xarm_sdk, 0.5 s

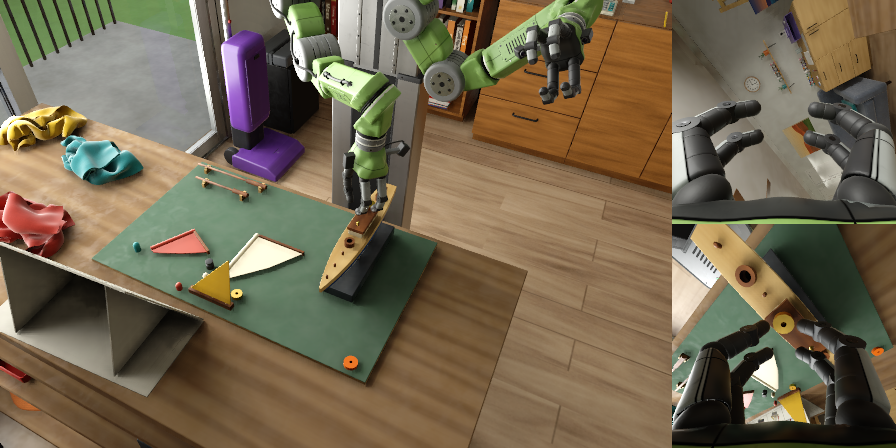R 429 193 163, 5 -4 -100, 65 76 0, 29, tips 18 -23 146, 18 22 147, -18 21 146, -18 -22 146. L 342 481 492, 100 0 -9, -8 50 -86, 46, tips 18 31 131, 18 -31 131, -18 -31 131, -18 31 131. Base. Camera 1243 534 935, -65 -32 -69, -45 89 1
right.set_servo_cartesian([429.2, 192.7, 163.2, 179.8, 3.6, 139.8])
right.set_gripper_position(197)
right.move_thumb(18.1, -22.9, 146.4)
right.move_index(18.4, 22.3, 146.9)
right.move_middle(-18.4, 21.4, 145.9)
right.move_ring(-18.4, -21.6, 146.2)
left.set_servo_cartesian([341.8, 480.5, 492.2, -96.2, 29.6, -93.1])
left.set_gripper_position(311)
left.move_thumb(18.0, 31.2, 130.6)
left.move_index(18.4, -30.9, 130.9)
left.move_middle(-18.4, -30.5, 130.7)
left.move_ring(-18.4, 30.7, 130.6)
base.move(0.0, 0.0, 0.0)

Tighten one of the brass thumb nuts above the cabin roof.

right.set_servo_cartesian([431.2, 210.7, 162.8, 179.9, 3.5, 204.2])
right.set_gripper_position(200)
right.move_thumb(18.1, -22.8, 146.8)
right.move_index(18.4, 21.8, 146.8)
right.move_middle(-18.4, 22.2, 146.9)
right.move_ring(-18.4, -21.5, 146.2)
left.set_servo_cartesian([342.0, 480.7, 492.1, -96.2, 29.6, -93.1])
left.set_gripper_position(310)
left.move_thumb(18.1, 31.2, 130.6)
left.move_index(18.4, -30.9, 131.0)
left.move_middle(-18.4, -30.1, 130.6)
left.move_ring(-18.4, 30.7, 130.7)
